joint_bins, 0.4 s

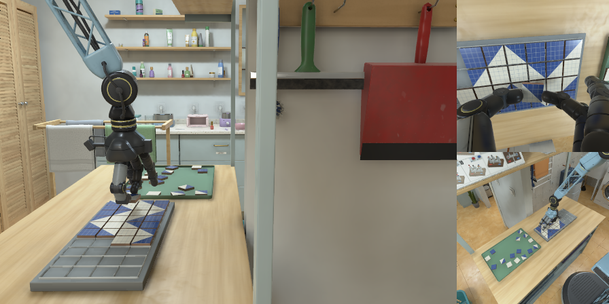R joints 12 50 20 107 -18 27 -72, 696 75 78, 0 12 -99, 1 99 12, 32, tips 0 -29 158, 30 105 171, 0 26 160, -30 105 171. Torso joints 664. Camera 1041 -839 364, -10 98 -18, 99 10 0

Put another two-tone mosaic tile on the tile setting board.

167 133 138 127 117 134 87 28 128 128 128 128 128 128 128 128 128 128 128 128 128
